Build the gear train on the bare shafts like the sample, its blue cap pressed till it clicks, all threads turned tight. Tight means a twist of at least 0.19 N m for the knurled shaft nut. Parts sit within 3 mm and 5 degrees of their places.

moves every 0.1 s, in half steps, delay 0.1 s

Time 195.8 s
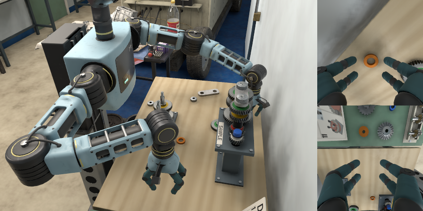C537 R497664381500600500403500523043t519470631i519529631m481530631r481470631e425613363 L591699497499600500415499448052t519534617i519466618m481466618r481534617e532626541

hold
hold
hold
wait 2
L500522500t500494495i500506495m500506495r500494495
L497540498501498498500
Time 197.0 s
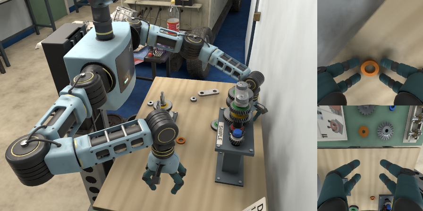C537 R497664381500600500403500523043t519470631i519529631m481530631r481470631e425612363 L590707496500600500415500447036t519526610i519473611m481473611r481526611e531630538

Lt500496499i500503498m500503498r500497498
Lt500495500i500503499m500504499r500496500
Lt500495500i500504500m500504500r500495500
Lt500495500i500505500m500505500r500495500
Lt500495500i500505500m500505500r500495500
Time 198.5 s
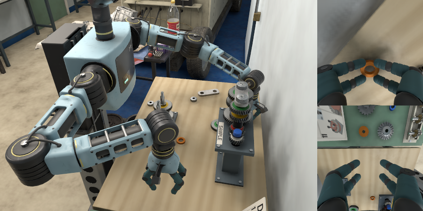C537 R497664381500600500403500523043t519470631i519529631m481530631r481470631e425613363 L590704496501600500415501448013t519514608i519484608m481484608r481514608e531629540

L395426491500522503500i500508495e505444600
L372430489500528503500
L361436488500532503500
L358440489500536503500
L358440489499538504500
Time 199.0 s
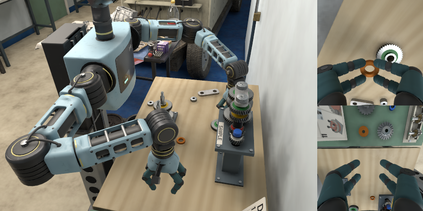C537 R497664381500600500403500523043t519470631i519529631m481530631r481470631e425613363 L569690493502600500407502463013t519514608i519484608m481484608r481514608e532620558

L358440489499540504500
L358440489499540504500
L358442489502542504500
L358442489502542504500
L358442489500542503500
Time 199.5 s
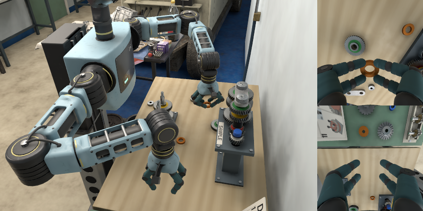C537 R497664381500600500403500523043t519470631i519529631m481530631r481470631e425613363 L543679491502600500401501486013t519514608i519484608m481484608r481514608e530614567

L358440489500540503500e507466473
L358440489500536503500
L362442489500532503500
L367446490500528503500
L387462493500522503500
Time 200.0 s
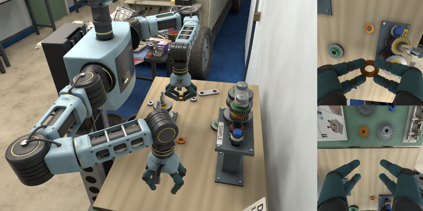C537 R497664381500600500403500523043t519470631i519529631m481530631r481470631e425613363 L512665488502600499401502514013t519514608i519484608m481484608r481514608e530608565

L413482494500516503500
L448496497
hold
hold
L499502502
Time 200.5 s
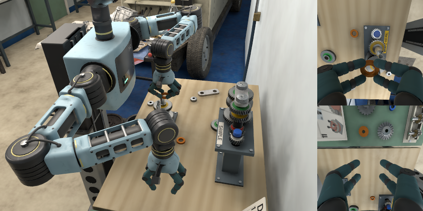C537 R497664381500600500403500523043t519470631i519529631m481530631r481470631e425613363 L498662487501600500403501522013t519514608i519484608m481484608r481514608e532605558

hold
hold
B498504500
B494515500
B489528500
B487534500
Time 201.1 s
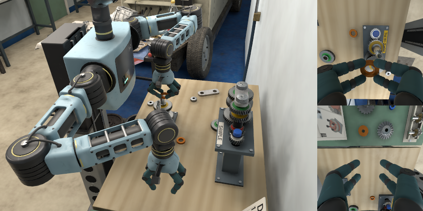C537 R497664382500600501403500523043t519470631i519529631m481530631r481470631e424613365 L497662488500600500403500523013t519514608i519484608m481484608r481514608e532605560

B489528500
hold
hold
hold
hold
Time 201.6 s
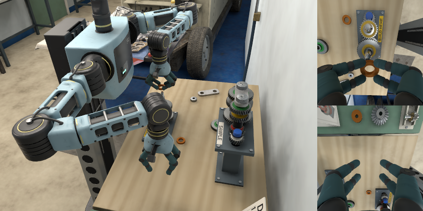C537 R494663396500600500403501523043t519470631i519529631m481530631r481470631e422613376 L495662502501600499403501523013t519514608i519484608m481484608r481514608e530605570

L502500511500500500500
hold
L500500510
hold
hold
